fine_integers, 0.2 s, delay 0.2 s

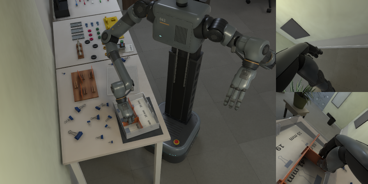R 498 -70 49, 3 5 -100, 55 84 5, 1, tips 16 37 123, 24 56 124, 6 55 124, -13 41 57. L 419 438 501, 0 0 -100, -100 0 0, 96, tips 17 13 122, 29 -106 123, 6 -107 125, -18 -107 121. Base. Camera 1275 520 1383, -56 -37 -74, -53 85 -3
49800,-7030,4921,8913,29987,834,139,1633,3744,12297,2430,5595,12440,560,5469,12445,-1341,4127,5675,41937,43813,50139,22213,-22214,5,9600,1688,1275,12192,2907,-10605,12346,560,-10697,12457,-1799,-10700,12100,0,0,0

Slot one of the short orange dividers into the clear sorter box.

49825,-7010,4855,8915,29986,847,1551,1632,3029,12298,2533,6231,12442,560,6285,12450,-1340,3973,6255,41953,43816,50123,22214,-22214,3,9600,1688,1275,12192,2906,-10605,12346,560,-10697,12457,-1799,-10700,12100,19,0,-5
